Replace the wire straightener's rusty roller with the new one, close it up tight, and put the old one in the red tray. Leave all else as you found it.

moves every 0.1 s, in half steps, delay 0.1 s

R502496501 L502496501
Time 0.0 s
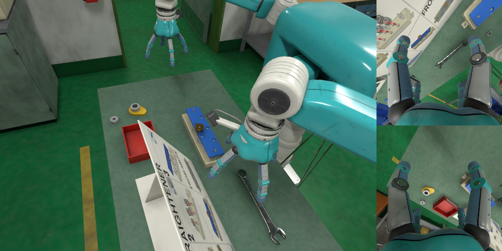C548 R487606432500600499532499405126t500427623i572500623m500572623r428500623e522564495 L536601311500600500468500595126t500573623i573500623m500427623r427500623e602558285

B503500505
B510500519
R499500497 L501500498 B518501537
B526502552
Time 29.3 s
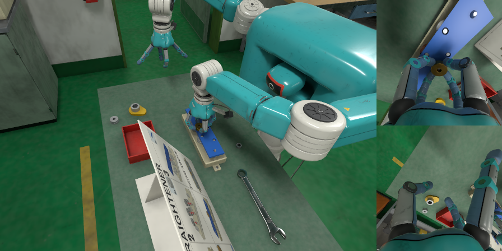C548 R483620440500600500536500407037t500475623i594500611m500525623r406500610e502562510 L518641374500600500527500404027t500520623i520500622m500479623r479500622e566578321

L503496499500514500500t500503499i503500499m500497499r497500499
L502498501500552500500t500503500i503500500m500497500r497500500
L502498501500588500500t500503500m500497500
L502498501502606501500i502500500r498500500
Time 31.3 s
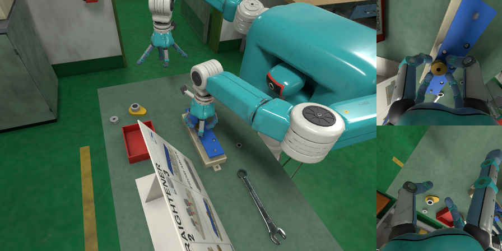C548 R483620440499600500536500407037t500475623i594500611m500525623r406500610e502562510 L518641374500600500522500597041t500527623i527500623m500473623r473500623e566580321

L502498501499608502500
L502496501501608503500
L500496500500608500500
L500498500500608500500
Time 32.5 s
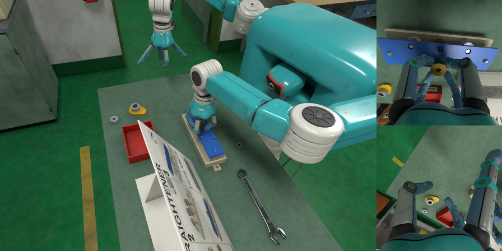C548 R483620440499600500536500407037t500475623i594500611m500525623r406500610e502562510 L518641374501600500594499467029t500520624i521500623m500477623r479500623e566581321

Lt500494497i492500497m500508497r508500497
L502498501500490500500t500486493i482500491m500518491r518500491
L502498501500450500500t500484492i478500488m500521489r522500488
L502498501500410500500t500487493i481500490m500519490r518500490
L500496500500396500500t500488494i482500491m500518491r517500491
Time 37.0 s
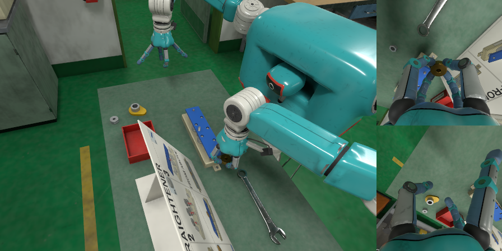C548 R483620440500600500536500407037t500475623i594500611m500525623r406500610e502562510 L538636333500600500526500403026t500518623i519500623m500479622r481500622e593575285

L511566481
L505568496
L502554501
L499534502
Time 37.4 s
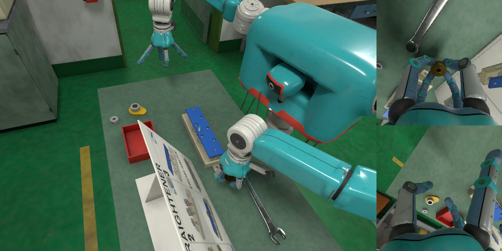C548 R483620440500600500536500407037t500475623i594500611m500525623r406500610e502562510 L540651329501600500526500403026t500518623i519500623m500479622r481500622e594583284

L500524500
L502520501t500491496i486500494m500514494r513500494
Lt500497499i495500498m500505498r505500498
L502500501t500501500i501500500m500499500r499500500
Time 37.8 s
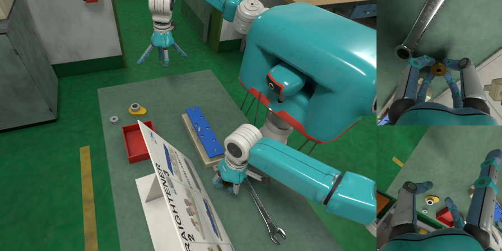C548 R483620440499600500536500407037t500475623i594500611m500525623r406500610e502562510 L540656329501600500526500403026t500518623i520500623m500479623r481500622e594586285

Lt500502500i502500500m500498500r498500500
Lt500503500i503500500m500497500r497500500
Lt500504500i504500500m500496500r496500500
Lt500506500i505500500m500495500r495500500
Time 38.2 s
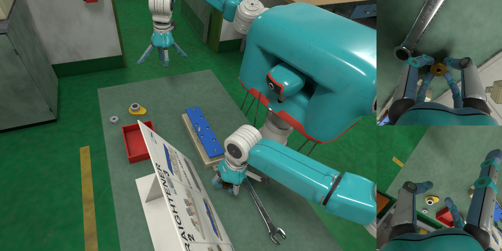C548 R483620440499600500536500407037t500475623i594500611m500525623r406500610e502562510 L540656329501600500526500403033t500522623i523500623m500475623r477500623e594586285

Lt500505500m500498500
hold
hold
Lt500501500
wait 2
L502478501t500505500i505500500m500495500r494500500
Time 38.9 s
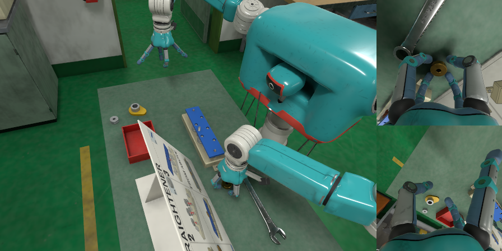C548 R483620440499600500536500407037t500475623i594500611m500525623r406500610e502562510 L540656329501600500526500403041t500527623i527500623m500473623r473500623e594586285

L502456501r495500500
L502440501t500512500i513500500m500487500r487500500
L501430503t500518500i519500500m500481500r482500500
L497418510t500521500i522500500m500478500r478500500
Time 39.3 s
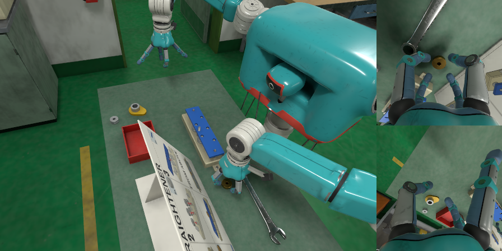C548 R483620440499600500536500407037t500475623i594500611m500525623r406500610e502562510 L540647329501600500526500403057t500536623i535500623m500465623r465500623e594580284

L493414524500504500500
L484440551499526502500t500508500
L473468575499548502500
L469488582500560500500
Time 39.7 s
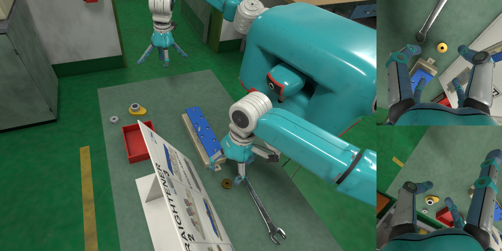C548 R483620440499600500536500407037t500475623i594500611m500525623r406500610e502562510 L537633337500600500513500401094t500554623i553500623m500447623r447500623e588573290

L470498584502562501500i501500500
L471500587501552503500
L472498585499540502500
L475498571500530500500
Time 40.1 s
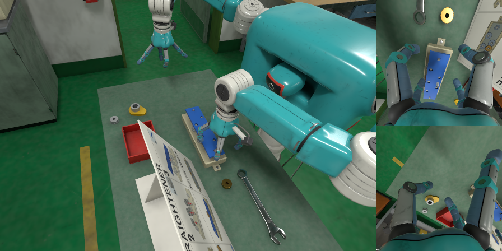C548 R483620440499600500536500407037t500475623i594500611m500525623r406500610e502562510 L529632355500600500471500404095t500554623i554500623m500446623r446500623e575574303

L484498548500520500500
L493498524500510500500
hold
hold
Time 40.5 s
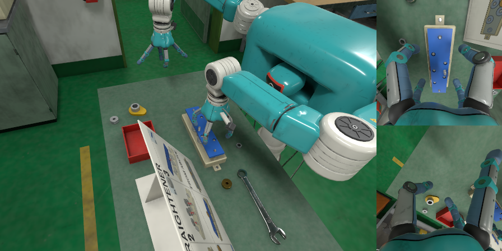C548 R483620440499600500536500407037t500475623i594500611m500525623r406500610e502562510 L526632364500600500459500409095t500554623i554500623m500446623r446500623e572574309

hold
L501520498
L500542500501500503500
L500548500
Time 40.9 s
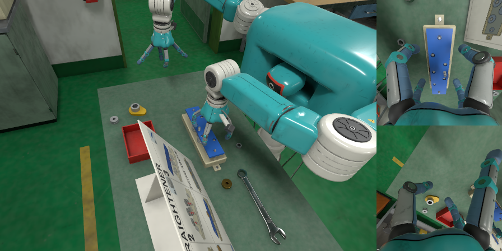C548 R483620440499600500536500407037t500475623i594500611m500525623r406500610e502562510 L526637364500600500459500409095t500554623i554500623m500446623r446500623e572577308

L500540500
L500534500
L500528500
L502516501
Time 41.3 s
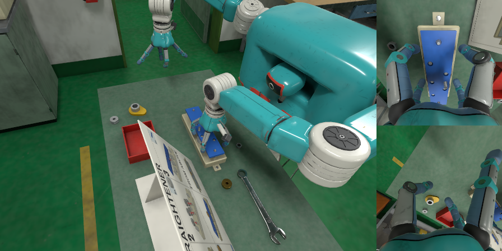C548 R483620440499600500536500407037t500475623i594500611m500525623r406500610e502562510 L526645364499600500459500409095t500554623i554500623m500446623r446500623e572582309

hold
hold
Lt500495500i496500500m500505500r505500500
Lt500488500i488500500m500512500r513500500
Li488500500m500512500
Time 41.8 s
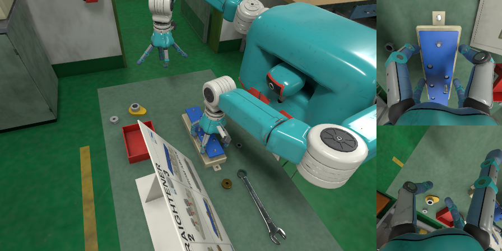C548 R483620440499600500536500407037t500475623i594500611m500525623r406500610e502562510 L526646364499600500459500409090t500552623i553500623m500448623r448500623e572582309

Lt500492500i488500500m500512500r512500500
Lt500506500i499500500m500502500r501500500
Lt500491499i479500496m500522496r522500496
Lt500474493i459500485m500541485r541500485
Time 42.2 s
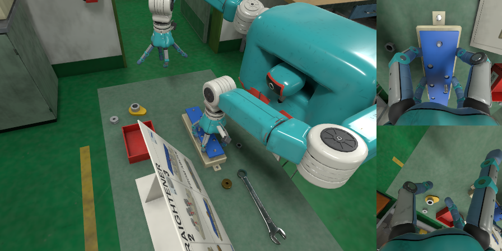C548 R483620440499600500536500407037t500475623i594500611m500525623r406500610e502562510 L526646364499600500459500409078t500547624i545500623m500455623r456500623e572582309

Lt500463488i448500474m500552474r552500473
Lt500466488
hold
Lt500468489i451500475r550500474
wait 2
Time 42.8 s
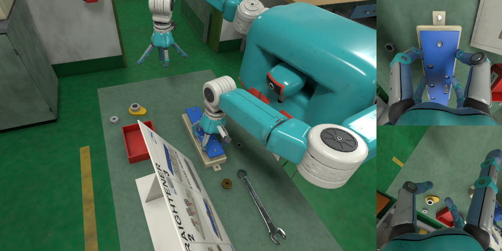C548 R483620440499600500536500407037t500475623i594500611m500525623r406500610e502562510 L526646364499600500459500409072t500543623i542500623m500457623r458500623e572582309

L500480500
L500464500
L500454500
R504498498 L502450497
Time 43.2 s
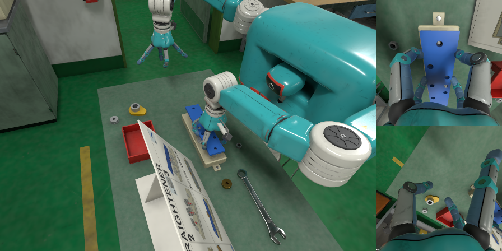C548 R483620440499600500536500407037t500475623i594500611m500525623r406500610e502562510 L526640364499600500459500409072t500543623i542500623m500457623r458500623e572579308

R512502479 L513450482
R525504457 L528454463
R537508431 L542468439
R546512416 L551486423
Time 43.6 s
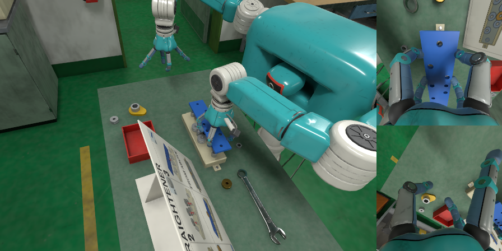C548 R487622431500600500536500407037t500475623i594500611m500525623r406500610e496564503 L531632356499600500459499409072t500543623i542500623m500457623r458500623e578574300

R549514411 L557496417
R550514409e455516405 L557496417
R551514407e461514399 L557494417
R551512407498500499500e469518397 L556494419
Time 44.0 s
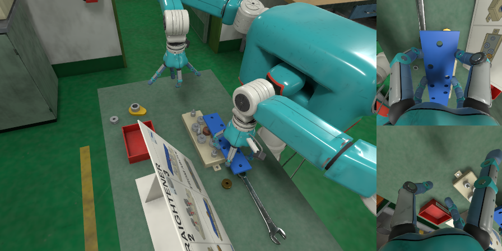C548 R498625411500600501536501407037t500475623i594500611m500525623r406500610e487568482 L543632337499600500459500409072t500543623i542500623m500457623r458500623e593573285

R550512409e477518395 L556494419e583490451
R549512411e487514394 L554494418e585488457
R550514409 L554494418
R552514410 L556496419
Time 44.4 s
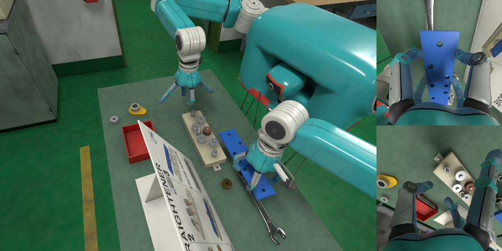C548 R510629391500600500536500407037t500475623i594500611m500525623r406500610e484572458 L556631319499600500459500409072t500543623i542500623m500457623r458500623e613572275

R547512414 L553494424
R543510421 L549494431
R536508438 L538496446
R526506459 L525496464i451499475m499550475r550499474
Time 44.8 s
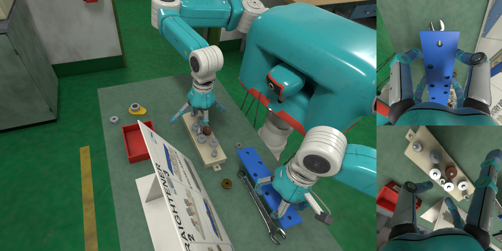C548 R519632373500600501536501407037t500475623i594500611m500525623r406500610e487575438 L566631304499600500459500409072t500543623i542500623m500457623r458500623e630570271

R512502479 L512494484i451499475m499550475r550499474
Li451499475m499550475r550499474
R502496501 Li451499475m499550475r550499474
L502496501i451498475m499550475r550499474
R504498505 Li451498475m499550475r550498474
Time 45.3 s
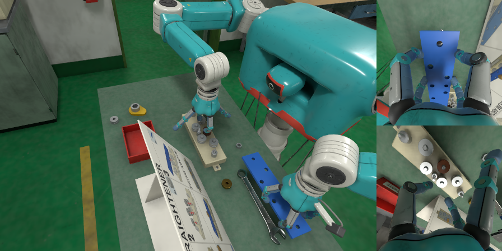C548 R521632371500600500536500407037t500475623i594500611m500525623r406500610e488575435 L568631302500600500459500409072t500543623i542500623m500457623r458500623e633570271

R513508517500502500500 Li451498475m499550475r550498474
R524520530 Li451498475m499550475r550498474
R529532533 Li451498475m499550475r550498474
R528542532e496518511 Li451498475m499550475r550498474
